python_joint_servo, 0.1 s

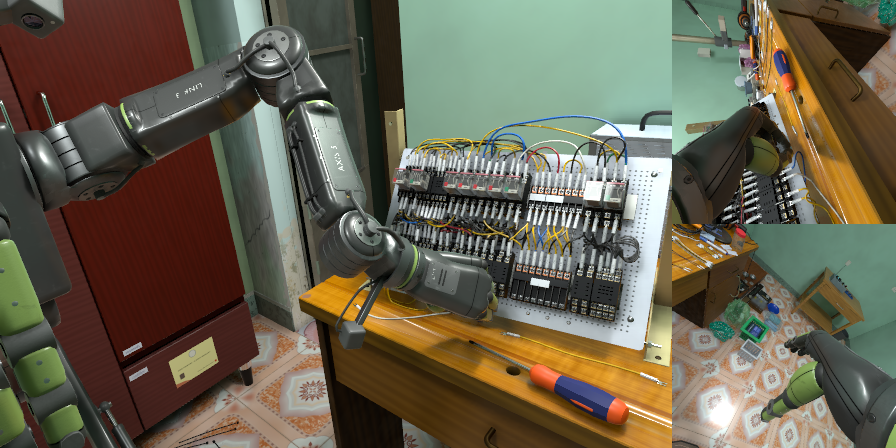R joints 116 11 -90 84 -100 87 -106, 522 32 295, 0 0 -100, 100 0 0, 96, tips 15 -12 123, 21 106 124, 4 106 125, -13 107 122, -28 104 102. L joints -59 129 21 100 41 -64 68, 494 519 46, -16 68 -71, -98 -22 1, 0, tips 16 -40 121, 17 -53 122, 6 -44 72, -10 -40 65, -22 -39 58. Torso joints 298. Camera 767 28 425, -68 63 -38, 71 69 -12
right.servo_j([2.027, 0.191, -1.568, 1.470, -1.753, 1.520, -1.856])
right.gripper.move(0.096)
right.move_thumb(0.015, -0.012, 0.123)
right.move_index(0.021, 0.106, 0.124)
right.move_middle(0.004, 0.106, 0.125)
right.move_ring(-0.013, 0.107, 0.122)
right.move_little(-0.028, 0.104, 0.102)
left.servo_j([-1.022, 2.244, 0.373, 1.748, 0.716, -1.115, 1.182])
left.gripper.move(0.000)
left.move_thumb(0.016, -0.040, 0.121)
left.move_index(0.017, -0.053, 0.122)
left.move_middle(0.006, -0.044, 0.072)
left.move_ring(-0.010, -0.040, 0.065)
left.move_little(-0.022, -0.039, 0.058)
torso.move(0.298)

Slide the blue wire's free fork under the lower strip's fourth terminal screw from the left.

left.servo_j([-1.023, 2.242, 0.372, 1.745, 0.714, -1.112, 1.181])
left.move_thumb(0.015, -0.032, 0.124)
left.move_index(0.015, -0.063, 0.125)
left.move_middle(0.006, -0.044, 0.074)
left.move_ring(-0.010, -0.040, 0.067)
left.move_little(-0.021, -0.039, 0.059)
